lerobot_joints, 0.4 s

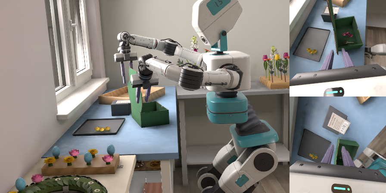R joints 112 23 -95 49 -69 105 -80, 574 -200 215, -5 13 -99, -95 -32 0, 34. L joints 104 54 -89 109 113 -63 -18, 474 98 164, 18 -57 -80, -95 -32 1, 34. Torso joints 209. Base. Camera 311 1850 543, 8 -98 -20, -100 -7 -7
{"right_j1.pos": 112.3, "right_j2.pos": 23.2, "right_j3.pos": -95.2, "right_j4.pos": 49.2, "right_j5.pos": -68.7, "right_j6.pos": 105.0, "right_j7.pos": -79.6, "right_grip.pos": 26, "left_j1.pos": 104.2, "left_j2.pos": 53.8, "left_j3.pos": -89.5, "left_j4.pos": 108.6, "left_j5.pos": 112.8, "left_j6.pos": -63.1, "left_j7.pos": -17.5, "left_grip.pos": 27, "t1.pos": 209.2, "forward.pos": 0.0, "left.pos": 0.0, "turn_left.pos": 0.0}

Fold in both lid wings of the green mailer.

{"right_j1.pos": 110.6, "right_j2.pos": 24.7, "right_j3.pos": -95.4, "right_j4.pos": 53.0, "right_j5.pos": -69.1, "right_j6.pos": 102.5, "right_j7.pos": -77.9, "right_grip.pos": 0, "left_j1.pos": 101.4, "left_j2.pos": 51.1, "left_j3.pos": -91.1, "left_j4.pos": 109.2, "left_j5.pos": 108.3, "left_j6.pos": -59.1, "left_j7.pos": -14.7, "left_grip.pos": 0, "t1.pos": 209.3, "forward.pos": 0.1, "left.pos": 0.0, "turn_left.pos": 0.0}
